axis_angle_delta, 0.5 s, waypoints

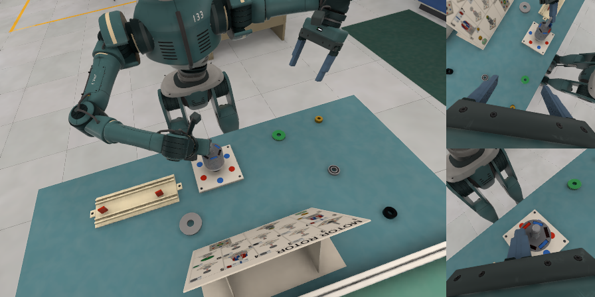R 412 -48 968, -56 32 -77, 49 87 1, 0. L 412 302 1158, 13 -40 -91, -95 -31 0, 90. Base. Camera 935 -53 1591, -61 9 -79, 28 95 -11

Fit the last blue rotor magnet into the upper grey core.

right position: 0.0 0.0 -1.5
left position: 0.0 0.0 0.0
base: 0.0 0.0 0.0
